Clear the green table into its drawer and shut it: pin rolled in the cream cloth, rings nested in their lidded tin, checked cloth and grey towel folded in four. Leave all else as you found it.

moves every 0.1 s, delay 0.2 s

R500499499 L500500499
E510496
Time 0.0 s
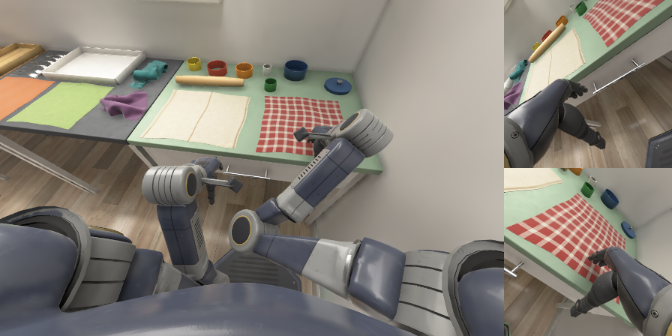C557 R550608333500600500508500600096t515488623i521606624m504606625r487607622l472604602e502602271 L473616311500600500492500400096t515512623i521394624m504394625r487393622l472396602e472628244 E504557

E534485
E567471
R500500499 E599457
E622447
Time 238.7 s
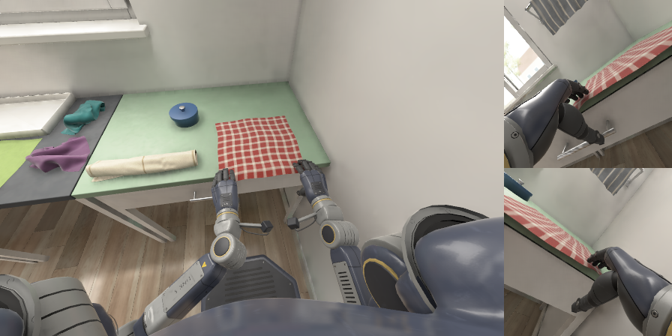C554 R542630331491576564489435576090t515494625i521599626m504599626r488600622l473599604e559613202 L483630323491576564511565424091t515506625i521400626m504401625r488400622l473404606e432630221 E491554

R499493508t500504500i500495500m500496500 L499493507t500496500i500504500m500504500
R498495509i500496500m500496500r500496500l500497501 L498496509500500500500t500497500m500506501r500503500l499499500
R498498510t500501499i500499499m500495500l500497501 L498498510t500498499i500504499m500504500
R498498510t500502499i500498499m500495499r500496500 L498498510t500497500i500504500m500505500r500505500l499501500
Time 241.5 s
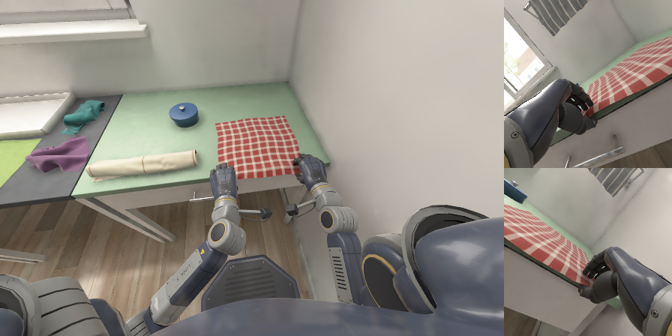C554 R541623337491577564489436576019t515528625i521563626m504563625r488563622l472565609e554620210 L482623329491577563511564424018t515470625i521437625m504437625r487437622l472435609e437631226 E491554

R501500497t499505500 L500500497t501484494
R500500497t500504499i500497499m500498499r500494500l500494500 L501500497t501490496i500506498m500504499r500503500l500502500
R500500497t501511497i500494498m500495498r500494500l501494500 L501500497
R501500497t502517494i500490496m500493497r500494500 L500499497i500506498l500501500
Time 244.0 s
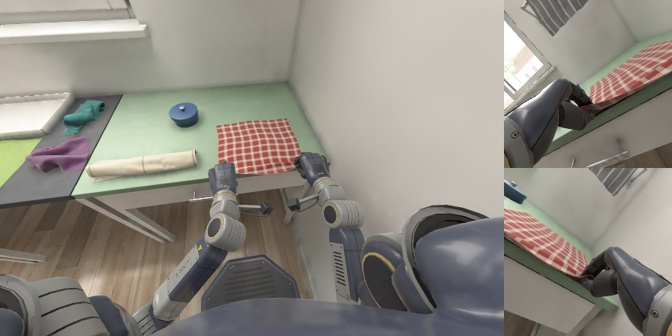C554 R542618338491579560489439579000t515543623i521554625m504553625r488548622l472551610e552623215 L482618330491580560512561421000t517457622i522444625m504445625r487448622l473447609e439632229 E491554

R498483516495500499500 L498483516496500500500
R498483516495500499500 L497483515495500499500t500487495i499511496r500501500
R497483515496500499500 L497483515495500499500r500501500l500501500
R497483515496500499500 L497483515495500499500
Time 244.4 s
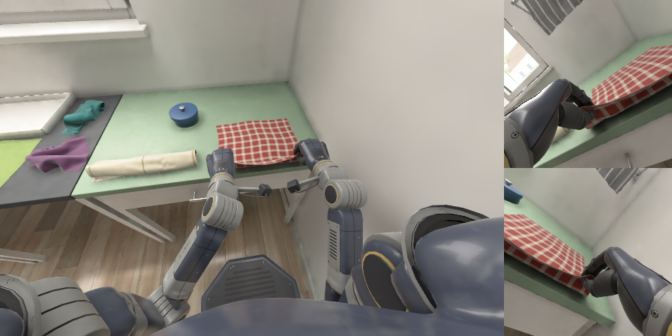C554 R541610346492584553488446583000t515543623i521554625m504553625r488548622l472551610e551632238 L481610337492584554512554417000t517457623i522444626m504446625r487449622l472448609e449633242 E491554

R497483516495500499500 L498483515495500499500r500501500
R497484516494500499500 L498484516495500499500m500505498
R497484516494500499500 L497485517495500499500
R497484517494500499500 L497484517494500499500
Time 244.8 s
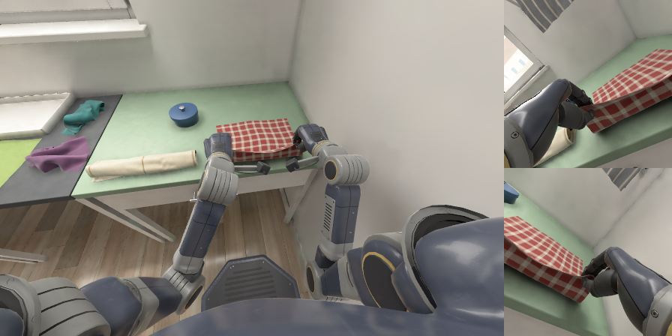C554 R540604352494588547487453587000t515543623i521554625m504553625r488548622l472551610e549632260 L480603344493588547513547413000t517457623i522444626m504446625r487451622l472449609e457630255 E491554

R497484517494500499500 L497484516494500499500t500486494
R497484517494500499500 L497484516494500499500
R496485517494500499500 L497485517494500499500
R496487518494500499500 L496488518494500499500
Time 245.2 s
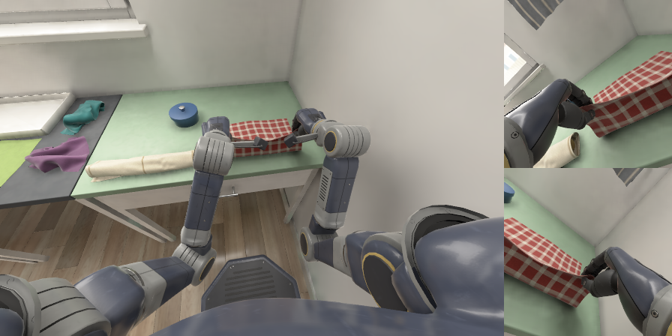C555 R539598359495592539487460591000t515543623i521554625m504553625r488548622l472551610e548629275 L479598350495592539513540409000t517457623i522444626m504446625r487451622l472449609e462625265 E491554

R497491519493500499500 L496492519493500499500
R497494520492500499500 L496495521493500499500
R496497521492500499500 L496498522493500499500
R496502521493500499500 L497501521493500499500e506484517
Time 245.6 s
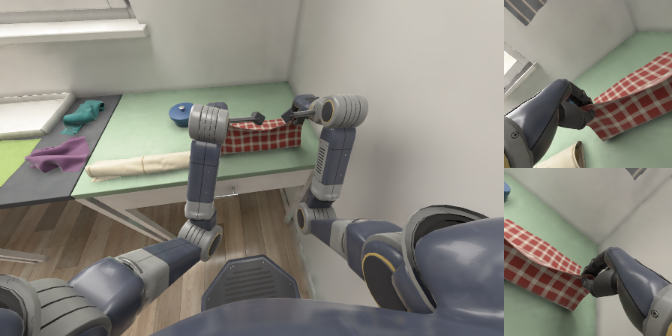C555 R537593368496596528486472595000t515543623i521554625m504553625r488548622l472551610e546619294 L478593360496596528514528405000t517457623i522444626m504446625r487451622l472449609e467616279 E491554

R496506519494500499500 L496506519494500499500
R497509518495500499500 L497510517495500499500
R497512517496500499500 L496512517495500499500
R497513517495500499500 L497513517495500499500
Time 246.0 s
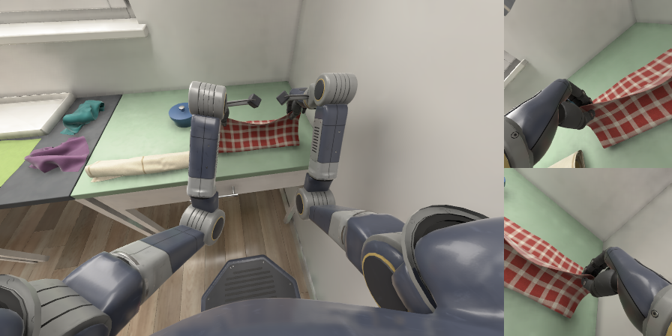C555 R536596377497598518486482597000t515543623i521554625m504553625r488548622l472551610e546614300 L476596368497598518514518403000t517457623i522444626m504446625r487451622l472449609e468610285 E491554

R497513517495500499500 L497513516495500499500
R497513516496500499500 L497513516496500499500
R497513514496500499500 L497513515496500499500
R497512514496500500500 L497512514496500499500
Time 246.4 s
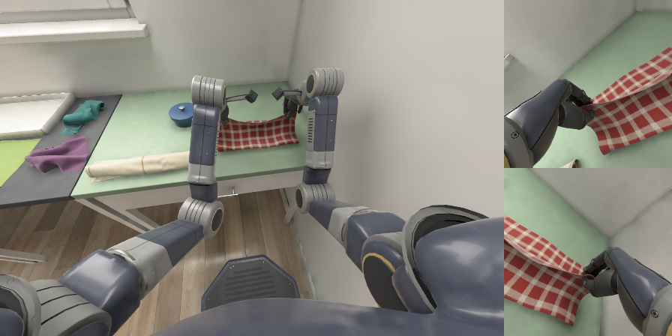C555 R535602383498599511486489598000t515543623i521554625m504553625r488548622l472551610e546612303 L475601375498599511514511402000t517457623i522444626m504446625r487451622l472449609e468607288 E491554

R497512513497500500500 L497512512497500499500
R498512512498500499500 L498512512498500499500
R498512511497500499500 L498512511498500500500
R498512511497500500500 L497512511497500500500
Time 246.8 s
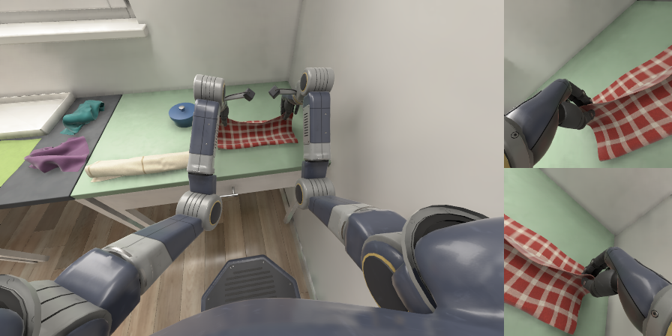C555 R534608390499600504485496599000t515543623i521554625m504553625r488548622l472551610e545609305 L475608382500600504514504401000t517457623i522444626m504446625r487451622l472449609e467604291 E491554

R498512512497500500500 L497512511497500499500
R498509509 L498508509498500499500
L499504504
hold
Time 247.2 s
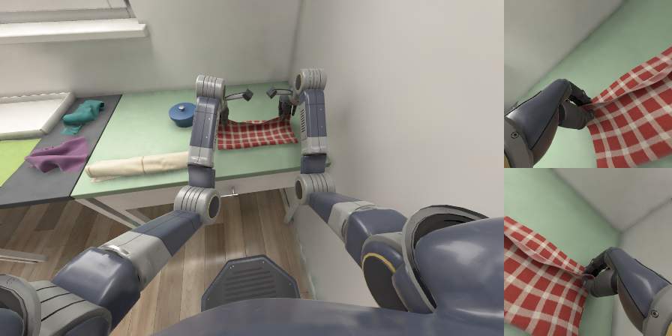C555 R533613395500600500485500599000t515543623i521554625m504553625r488548622l472551610e545607307 L474613386500600500514500401000t517457623i522444626m504446625r487451622l472449609e466602293 E491554

L500499498
hold
hold
hold
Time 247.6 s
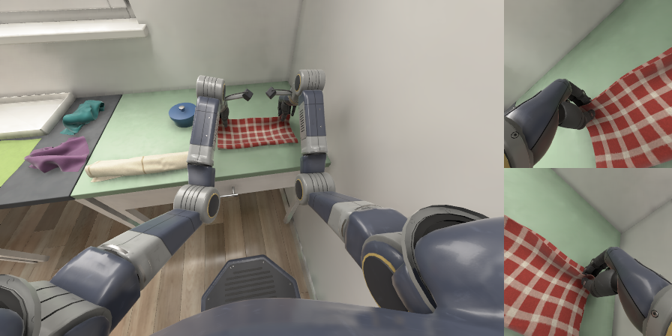C555 R533613395500600500485500599000t515543623i521554625m504553625r488548622l472551610e545607307 L474614387500600500514500401000t517457623i522444626m504446625r487451622l472449609e466601294 E491554

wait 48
R499502502 L499502500
R499505504 L499505502
R499506504 L499506502
R498506504500501499500 L499506502
R498506504 L499506502
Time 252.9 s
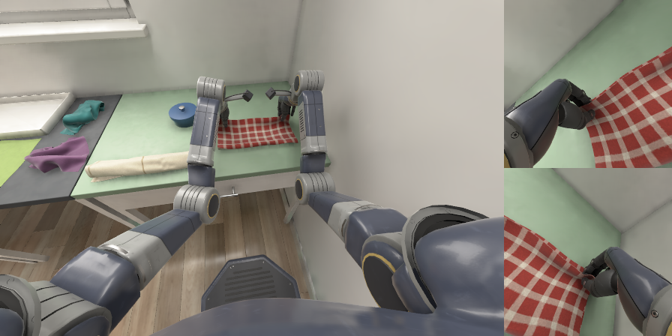C555 R533615396500600500485500599000t515543623i521554625m504553625r488548622l472551610e545607307 L474615387500600500514500401000t517457623i522444626m504446625r487451622l472449609e466601294 E491554

R499506503 L498506502500499500500
R499506504 L498506502
R499506504 L499505502
L500503501501500500500
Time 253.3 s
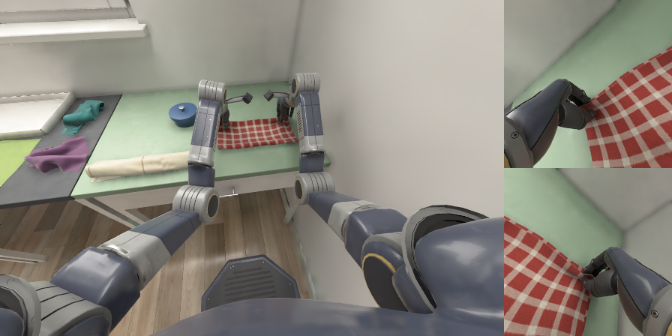C555 R533618398500600500486500599000t515543623i521554625m504553625r488548622l472551610e545607307 L473618389500600500514500401000t517457623i522444626m504446625r487451622l472449609e465602294 E491554

L500501499
hold
hold
Li498511496
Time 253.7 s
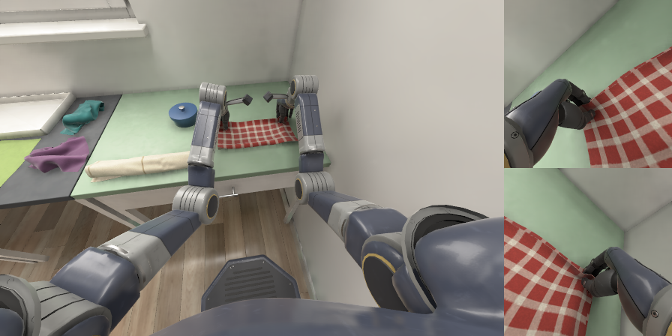C555 R532620400500600500486500599000t515543623i521554625m504553624r488548622l472551610e545607307 L473619389500600500515500401000t517457623i522444626m504446625r487451622l472449609e465602293 E491554

L499499500t500487495
R499499500t501507497i499494497m500498499r499503500l500502500 L499499501t500493497i499507497m501502499r500498500l500498500
R499499502t500497500i499502499m500504500r499508500l500507500 L499499501t499503500i500500499m500496500r500492500l500493500
R499498502t500491502i500505500m500506501r500508500l500510500 L499499502t499508502i500497500m500494501r500492500l500490500
R499498502t500489502i500507500m500508501r500510500l499509500 L499498502t498511502i500495500m500492501r500491500
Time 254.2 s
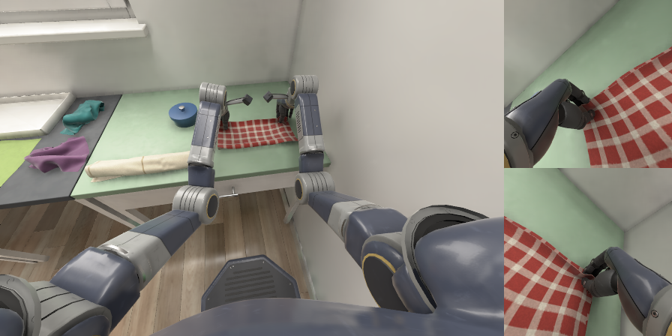C555 R532620400500600500486500599000t515543623i521554625m504553625r488549622l472551609e545607308 L473619390500600500515500401000t516457623i521444626m504447625r487450622l472448609e465602294 E491554

R499498502t500489502i500507501m500506501r500508500l500508500 L499498502t499510501i500494500r500493500l500493500
R499499502t500494500i500505500m500505500r500507500l500506500 L499498502i500495500m500496500r500494500l500495500
R500499502t500496500i500504500m500504500r500505500l501506500 L499498502t500504500i500496500m500496500r500495500l500495500
R500498502t500497500i500504500m500504500r500504500l500505500 L499498501t500504500i500496500m500496499r500495500l500495500
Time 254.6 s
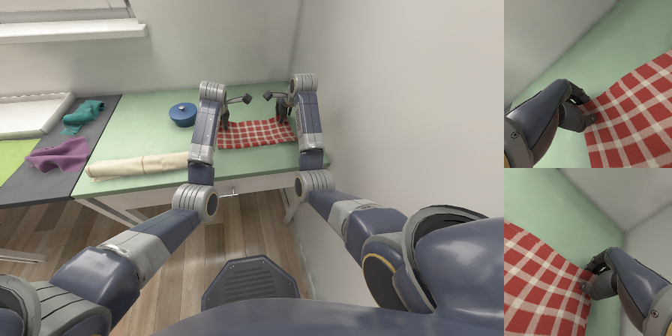C555 R532619401501600500486500599013t515533625i521561625m504561625r487560622l472562609e545605309 L473619391500600500515500401013t515467624i521439625m504439626r487440622l472438609e465601295 E491554

R499498502t500496500i500504500m500504500r500504500l500504500 L499499501t500504500i500496500m500496500r500495500l500495500
R499498502t500495500i500504500m500505500r500505500l500504500 L500499502t500505500i500495500m500496500r500495500l500495500
R499498501t500495500i500504500m500504500r500505500l500504500 L500499502t500505500i500496500m500496500r500496500l500496500
R499499501t500496500i500504500m500504500r500504500l500504500 L499498502t500505500i500495500m500495500r500496500l500496500
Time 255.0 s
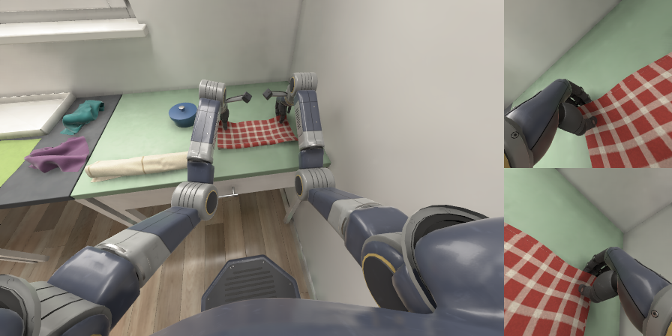C555 R532619403500600500486500599024t515527625i521567625m504567625r487567622l472569609e544604310 L473619392500600500515500401024t515473624i521433625m504433625r487433622l472431609e465599296 E491554

R499499502t500496500i500504500m500504500r500504500l500504500 L499498502t500504500i500496500m500496500r500496500l500496500
R499498502t500496500i500504500m500504500r500504500l500505500 L499498502t500505500i500495500m500495500r500495500l500495500
R499498502t500495500i500504500m500504500r500504500l500505500 L499498502i500496500m500496500r500496500l500496500
Ri500503500m500503500
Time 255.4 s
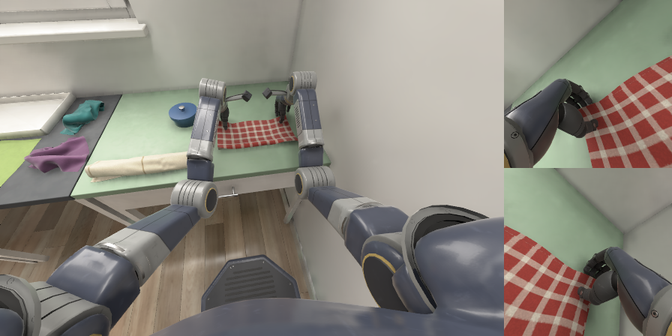C555 R532619404500600500486500599033t515523625i521571625m504571625r487572622l472573610e544603310 L473618394500600500515500401034t515478624i521428625m504429625r487428622l472426609e465598296 E491554

R500499500 L499499500
hold
hold
R499492500 L499493500
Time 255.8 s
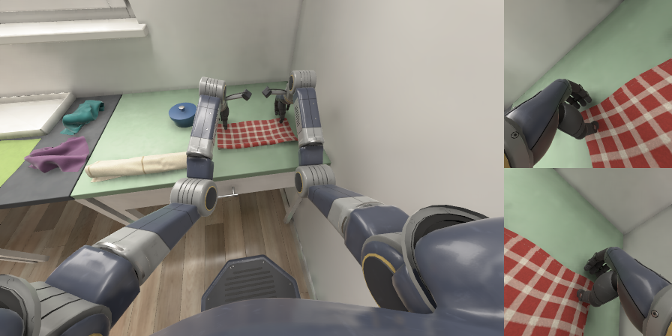C555 R532619405501600500486500599042t515518625i521575625m504575625r487576622l472578610e544602311 L473618395500600501515501401041t514481624i521424625m504425625r487424622l472422609e464597297 E491554

R499486502 L499487501
R499484502 L498484502
R499484501t500497500i500504500m500503500r500504500l500503500 L498484502t501504500i500497500m500496500r500496500l500496500
R500482500501500500500t500496500m500504500 L496482500t501505500i500496500r500495500l500495500
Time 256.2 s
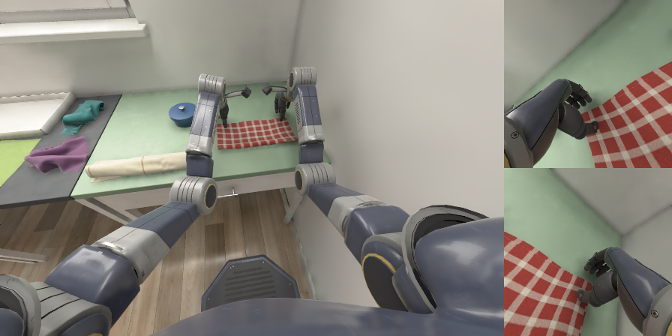C555 R532615406500600500486500599042t515518625i521575625m504575625r487576622l472578610e544600313 L472615395500600501515500401042t514481624i521424625m504425625r487424622l472422609e465595299 E491554

R501479499t500497500i500503500m500503500 L494480497501500500500t500504500i500497500r500497500l500497500
R503478498501500501500t500493500i500506500m500506500r500506500l501506500 L492478496t500507500i500494500m500494500r500494500l501494500
R504476497502500501500t500497500i500503500m500503500r500503500l501504500 L492477495501501501500t500503500i500497500m500497500r500497500l501497500
R504476496502499500500t500490500i500509500m500509500r500509500l501506500 L492477495502501501500t500509500i500491500m500491500r500491500l501494500
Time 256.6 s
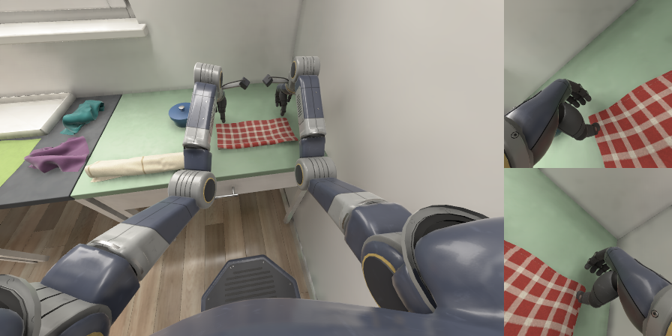C555 R532607406500600501486499599049t515515625i521579625m504579625r487580622l472581610e544596315 L470607395500600501515501401050t515486624i521421625m504421625r487420622l472418609e464592300 E491554

R503478497502499500500t500493500i500507500 L492479495
R501486498m500506500 L494487497
Rl500503499 L497495498l500497499
R499499499
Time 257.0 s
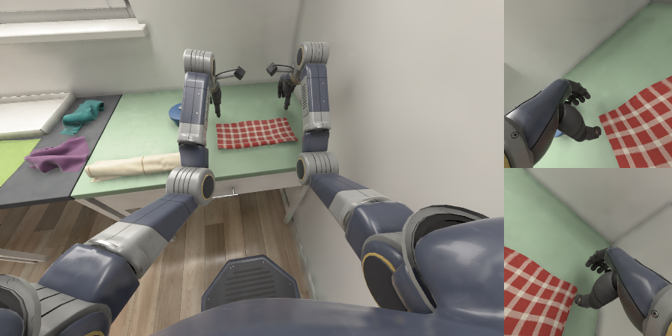C555 R534598405500600504485496599068t515505625i521588625m504588626r487589622l473589609e545594316 L467598394499600503514503401067t515494624i521412625m504412625r487411622l473411609e463590302 E491554

hold
hold
R500499498t500495500i500507499m500503500r500501500
Rt500482497i500521494m500514497r500508498l499503499
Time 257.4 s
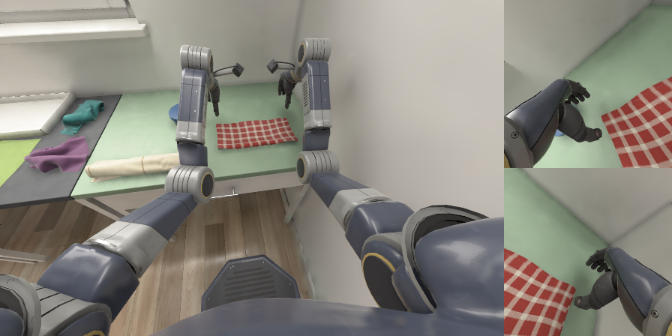C555 R534597405500600504485496599070t515504625i521589625m504589626r487589622l473591608e545593316 L467598394499600503514503401069t515496624i521411625m504411625r487410622l473408608e463590302 E491554

Rt501469490i500532487m500524493r500521494l499510495
Rt500467484i500530485m500531488r500533487l498524486
Rt500476484i500521487m500527486r500532485l497529478
Rt499490491i500510493l498522481 L500499499
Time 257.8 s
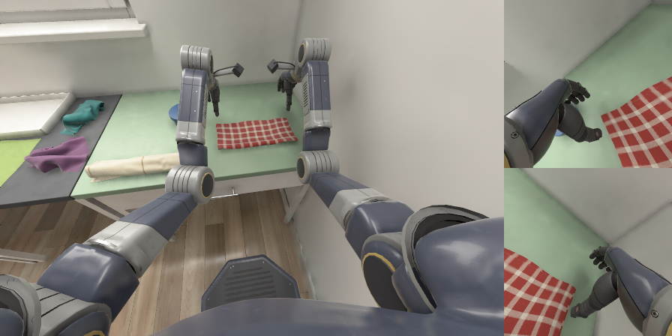C555 R534597405500600504485496599096t515481620i521615617m504608621r487604618l472597606e545594316 L467598394499600503514503401069t515496624i521411625m504411625r487410622l473408608e463590302 E491554

Rt500497496m500508494r500509494l499511489
Rl499505494
R499499498 L498499498t500501500i500499500m500499500r500499500
R495500496500495500500t500499499 L490497493501500500500
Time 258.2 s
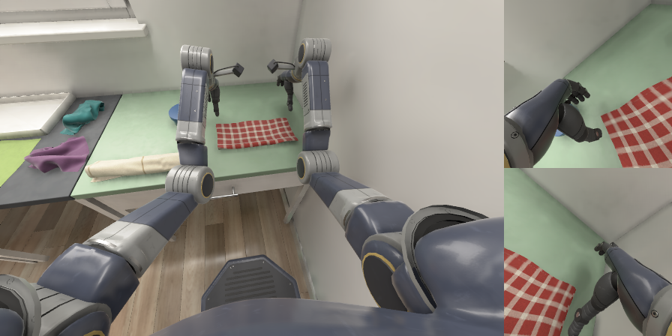C555 R534597405500600504485496599096t515464607i521630607m504630608r487630605l469624585e545594316 L467598394499600503514503401069t515496624i521411625m504411625r487410622l473408608e463590302 E491554

R490501493500489500500 L481494488502500500500t500501500i500498500m500499500r500499500l500499500
R488501491499487499500 L476493486502500500500i500499500m500499500
R488501491499487499500 L476493486502500500500t500501500i500499500m500499500r500499500
R489501491499487500500 L477493486m500499500
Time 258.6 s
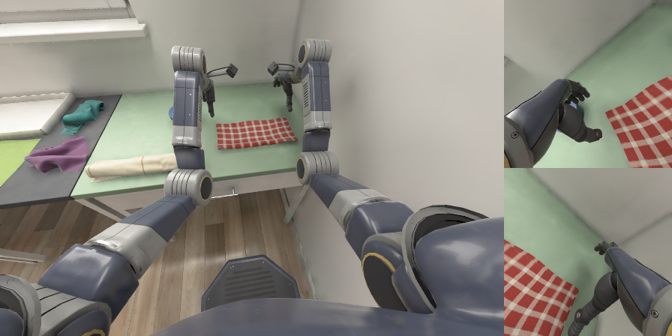C555 R531598403499600503475497597096t515464606i521630607m504631608r487631605l469625583e545594316 L462596391499600505514505401071t515496624i521410625m504410625r487410622l473408608e462592301 E491554

R489501491499487500500 L477493486501500500500t500502500i500499500m500498500r500498500l500498499
R489501492500488500500 L477493486502500500500i500499500m500499500
R489501492500488500500 L477493486i500498500m500499500l499497499
R489502491499487500500 L477493487502500500500i500499500
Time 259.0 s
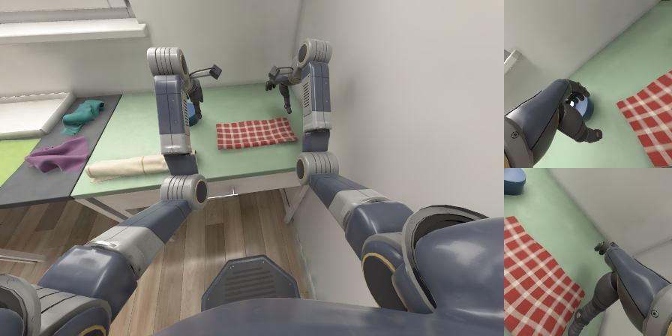C555 R525599400500600502455498589096t515464606i521630607m504631608r487631605l469625583e544594316 L450593385499600508514508401074t515498624i521409625m504408625r487408622l473409609e457597299 E491554

R489502491499487500500 L477493486t500501500i500499500m500499500r500499500e495503499
R490502492499487500500 L478493486501500501500
R490503492499487500500 L478493486502500501500t500502500i500499500m500498500r500498500l500499499
R490504492500487500500 L477494486t500501500i500499500
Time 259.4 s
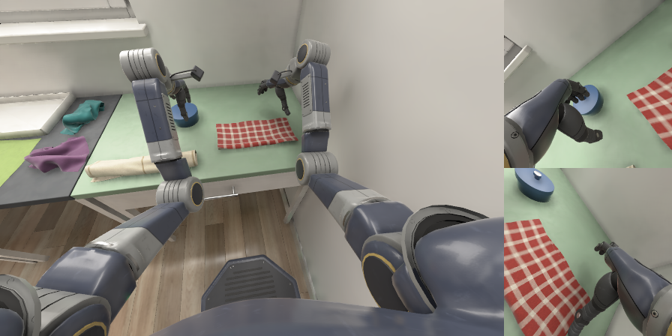C555 R521600397500600501440499580096t515464606i521630607m504631608r487631605l469625583e544594316 L442590380499599510514510402076t515499624i521408625m504408625r487407622l472406607e455599298 E491554

R490505491500486500500 L477494485502500500500t500501500i500498500l500498499
R491506492500486500500 L478495484
R492506492500486500500 L480496484502499500500t500501500m500499500r500499500
R492507492500485500500 L480496483502499500500i500499500
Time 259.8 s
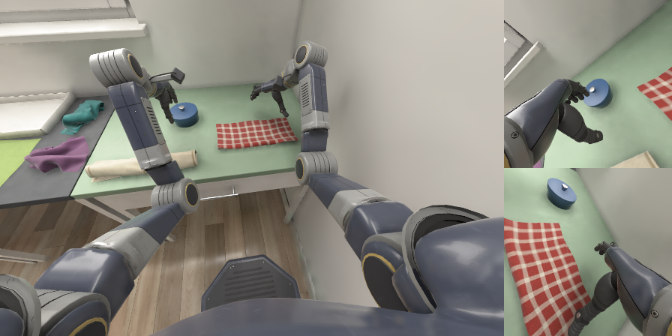C555 R517602393500600500423500564096t515464606i521630607m504631608r487631605l469625583e544594316 L431588374498599514514514402079t515500624i521406626m504406625r487406622l473407608e451601297 E491554

R492508493500485500500 L480497482502500501500t500502500i500498500m500498500r500498500l500496498
R492508493500486501500 L480498481502500501500
R492508492500486501500 L482498480502500500500t500502500m500498500r500498500
R493508492500485500500 L482499479503500500500i500499500l499496498
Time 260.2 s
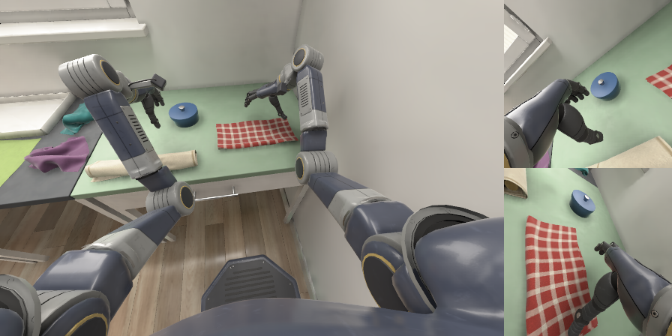C555 R513605391500600500412500548096t515464606i521630607m504631608r487631605l469625583e544594316 L423587367497599516515517402082t515502624i521404626m504405625r487404622l473406607e448603296 E491554

R493508493500485500500 L483500479t500502500i500499500m500498500r500498500l499495498
R492508493500486500500 L482500479502500501500
R492507492500486501500 L483499479503500501500i500499500m500498500
R492508492500485501500 L482499478503500500500
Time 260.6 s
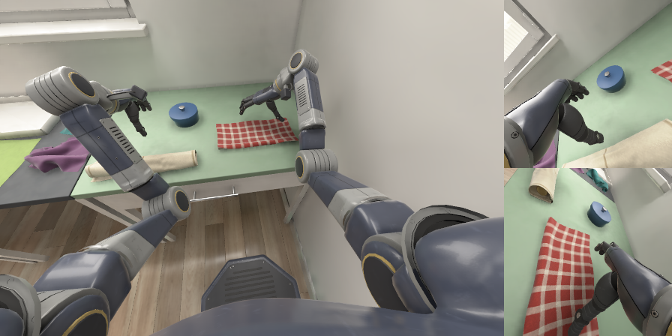C555 R510610388500600500403500525096t515464606i521630607m504631608r487631605l469625583e544592317 L414587358497598521514521403087t515504624i521403625m504403625r487402622l472403606e444607293 E491554

R492508492500485500500 L483499479502500500500t500501500i500498500m500498500r501498500l500499499
R492508492500486500500 L482500479502500500500
R493507493500487500500 L484500480502500500500
R496504495500492500500 L490500487
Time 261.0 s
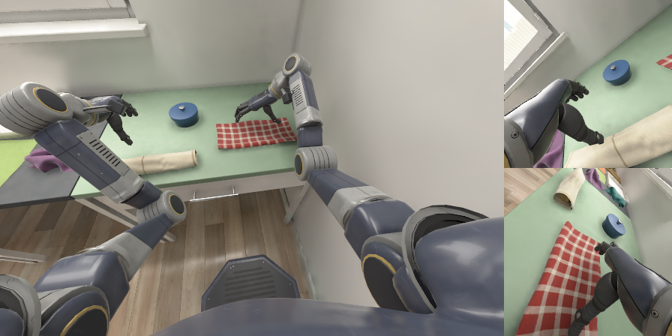C555 R506613385499600500400499505096t515464606i521630607m504631608r487631605l469625583e543591318 L407586350497597524514524404089t514505624i521401625m504401625r487401622l472402606e441608291 E491554

R499501498 L497499495
hold
hold
hold
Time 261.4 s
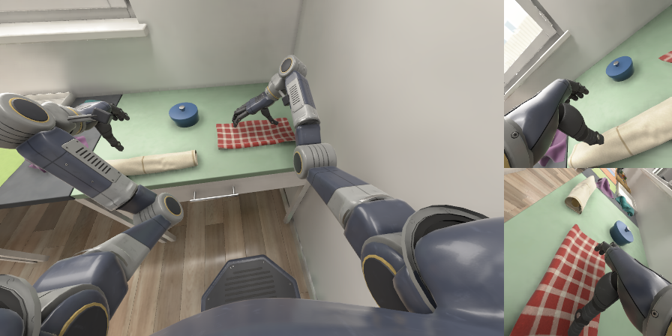C555 R505615384499600500400499495096t515464606i521630607m504631608r487631605l469625583e542589319 L403587346497597526514526404090t514506624i521400625m504400625r488400622l473404606e439609290 E491554

hold
hold
R501499498 L501499500
hold
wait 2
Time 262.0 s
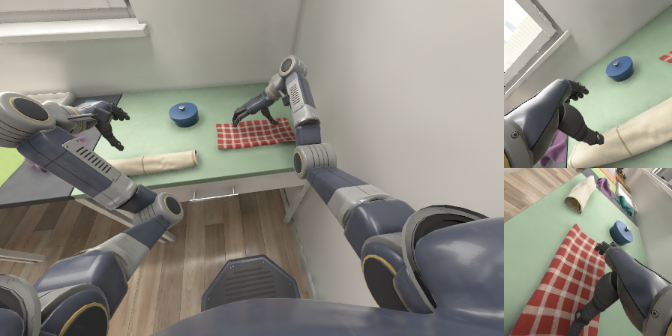C555 R505615384499600500400499495096t515464606i521630607m504631608r487631605l469625583e542589318 L403586346497597526514526404090t514506624i521400625m504400625r488400622l473404606e439609290 E491554

R500504499
R501508499500499500500
R501510498
R501510499
R500510499
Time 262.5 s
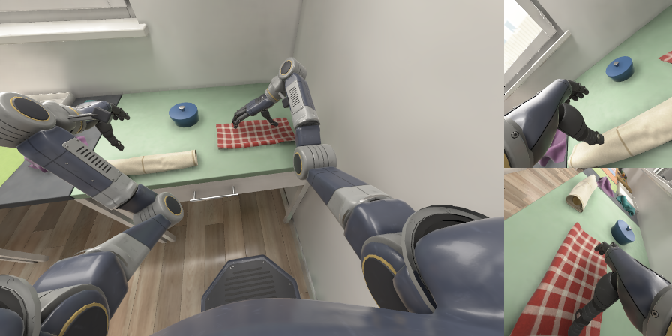C555 R505618384499600500400499494096t515464606i521630607m504631608r487631605l469625583e542590318 L404586346497597526514526404090t514506624i521400625m504400625r488400622l473404606e439609290 E491554

R500509499
R500510498501499501500
R501509498
R501505499
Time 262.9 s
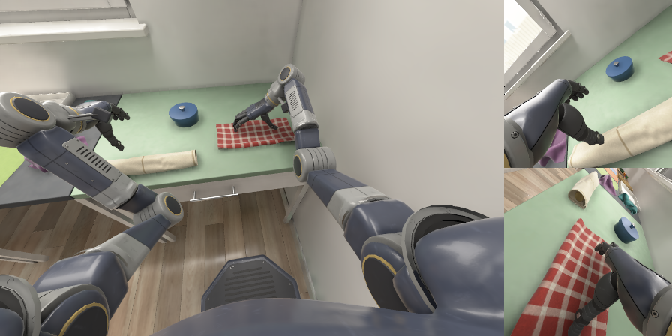C555 R505622384499600500400499494096t515464606i521630607m504631608r487631605l469625583e543592317 L404586346497597526514526404090t514506624i521400625m504400625r488400622l473404606e439609290 E491554

hold
hold
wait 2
R500500499
hold
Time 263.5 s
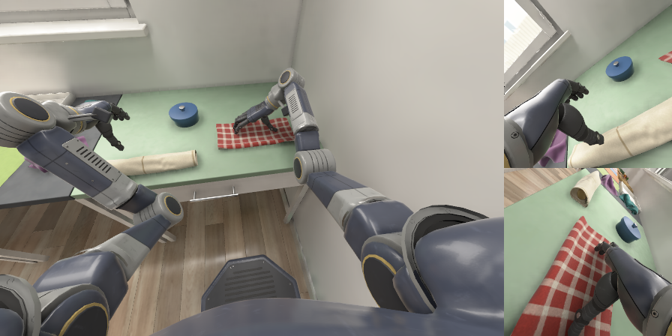C555 R505624384498600500400498494096t515464606i521630607m504631608r487631605l469625583e543593317 L404586346497597526514526404090t514506624i521400625m504400625r488400622l473404606e439609290 E491554

R501501499
hold
hold
R500500498
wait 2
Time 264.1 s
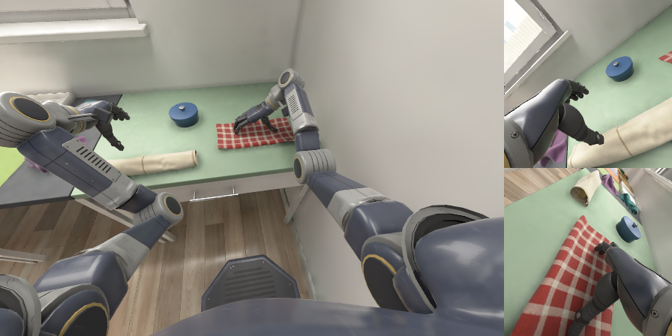C555 R505624384498600500400498494096t515464606i521630607m504631608r487631605l469625583e543593317 L403586346497597526514526404090t514506624i521400625m504400625r488400622l473404606e439609290 E491554

hold
R501499499500503500500
R501501497500508500500
R501502496500511500500
R501502496500511500500
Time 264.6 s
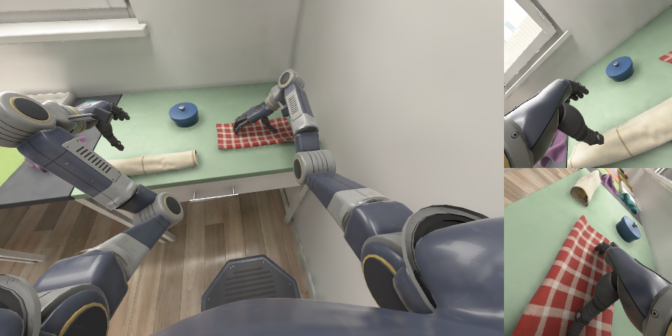C555 R505625384498600500400498495096t515464606i521630607m504631608r487631605l469625583e543594316 L404586346497597526514526404090t514506624i521400625m504400625r488400622l473404606e439609290 E491554

R502502496500511500500
R502502496500512500500
R502502496499512500500t502501501
R502502495499512500500
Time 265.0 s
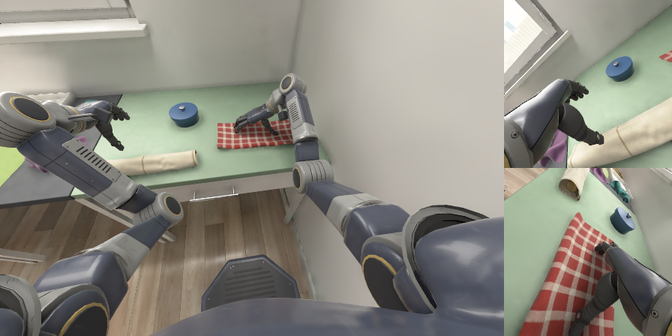C555 R506625383499600501401499514096t514463606i521630607m504631608r487631605l469625583e543602311 L404586346497597526514526404090t514506624i521400625m504400625r488400622l473404606e439609290 E491554

R502502495500512501500
R501502496500512501500m500499501
R501502496500512500500m500498501
R501502496500511500500t502501501
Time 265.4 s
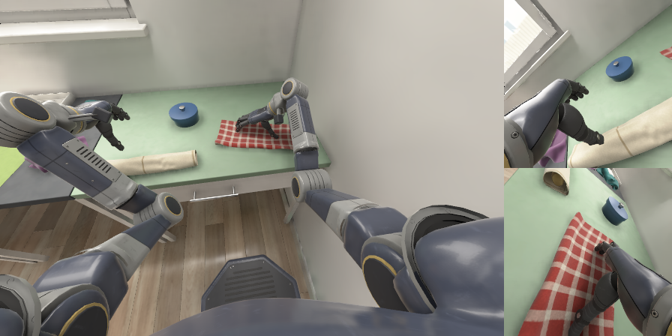C555 R506625381499600501405499531096t514463606i521630607m504631608r487631605l469625583e542607307 L404586347497597526514526404090t514506624i521400625m504400625r488400622l473404606e439609290 E491554

R502503496500511500500
R502502496500512500500t503501501
R502502495500512501500m499499501
R502503496500512501500
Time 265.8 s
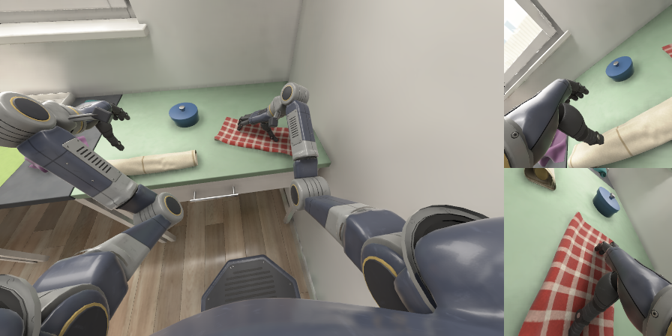C555 R507625380500600501412499547096t514463606i521630607m505631608r487631605l469625583e542611303 L404586347497597526514526404090t514506624i521400625m504400625r488400622l473404606e439609290 E491554

R501502496499512500500m499499501
R501502496499512500500
R501503497500509500500m499498501
R501503498500505500500t501501501
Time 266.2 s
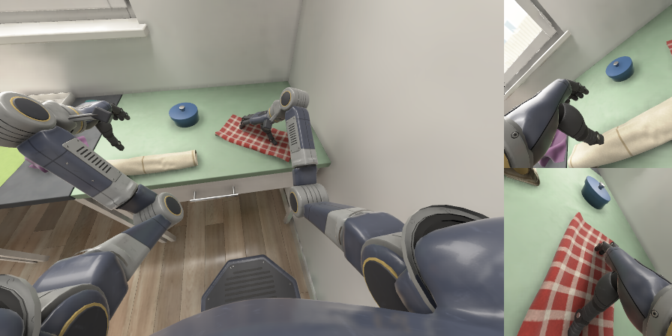C555 R507625379499600501420499560096t516463606i521630607m504631608r487631605l469625583e541613301 L403586347497597526514526404090t514506624i521400625m504400625r488400622l473404606e439609290 E491554

R501502498
hold
hold
R501503498500503500500
